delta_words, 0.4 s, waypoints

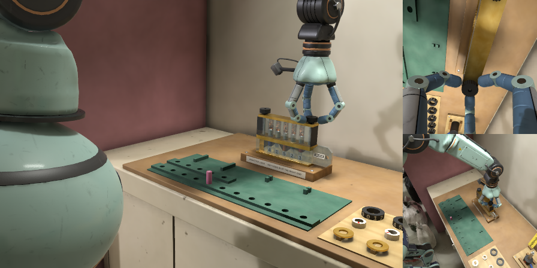R 249 218 916, -1 100 -1, 89 1 46, 31, tips 0 -24 132, 21 12 133, -20 12 133. Base. Camera 341, 0 26 97, 100 -1 0

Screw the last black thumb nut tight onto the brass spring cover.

R right 0 tipaway 1 ccw 51 close 1t500500500i500500500m500500500 B500500500
